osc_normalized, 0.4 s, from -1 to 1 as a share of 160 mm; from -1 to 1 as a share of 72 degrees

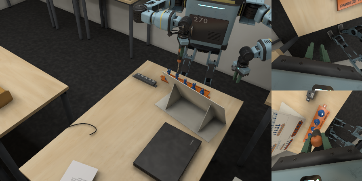R 368 -110 1005, 1 1 -100, -90 -44 -1, 32. L 328 277 866, 0 0 -100, -71 -71 1, 21. Base. Camera 1688 98 1898, -67 -27 -69, -37 93 0

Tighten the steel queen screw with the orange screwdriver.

[-0.001, 0.000, 0.001, -0.012, -0.004, 0.689, 1.00, 0.000, 0.000, 0.000, 0.000, 0.000, 0.000, 0.62, 0.000, 0.000, 0.000]
